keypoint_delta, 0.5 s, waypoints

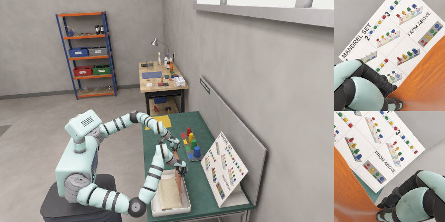R 41 876 944, 0 100 -1, 99 0 11, 0, tips 12 33 106, 18 41 105, 3 42 105. L 16 876 1159, 1 100 0, -99 1 -11, 0, tips 13 -32 105, 20 -39 105, 4 -39 106. Base. Camera 1131, -2 45 89, 100 4 0

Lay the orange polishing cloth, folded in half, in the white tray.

R389608486499499501499499501t502514495i498491496m501496498 L389607487494501501503501502t500488496i497508496m500505497 B500500500
